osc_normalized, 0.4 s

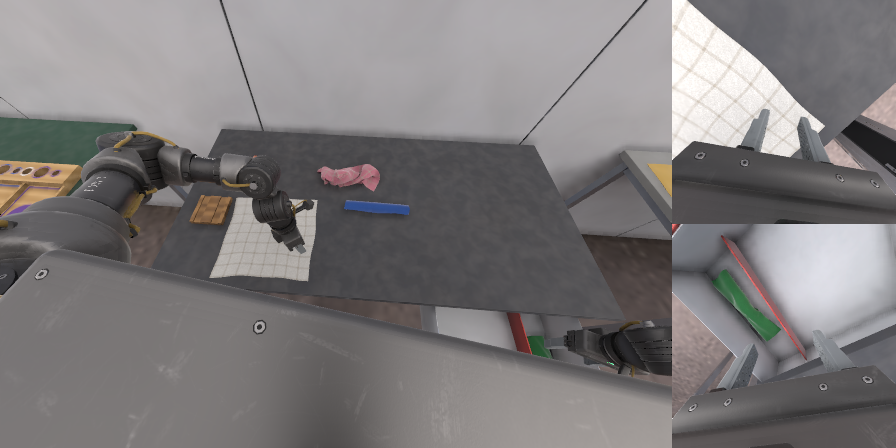R 242 -573 859, 0 -7 -100, 21 98 -7, 77. L 386 192 872, 2 -17 -99, -78 -61 9, 40. Base. Head 12 60. Camera 115 14 1523, 49 10 -87, 21 -98 0

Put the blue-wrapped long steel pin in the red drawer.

[0.318, 0.397, 0.035, 0.046, -0.016, -0.379, -0.33, 0.000, 0.000, 0.000, 0.000, 0.000, 0.000, 0.27, 0.000, 0.000, 0.000, 0.000, 0.000]
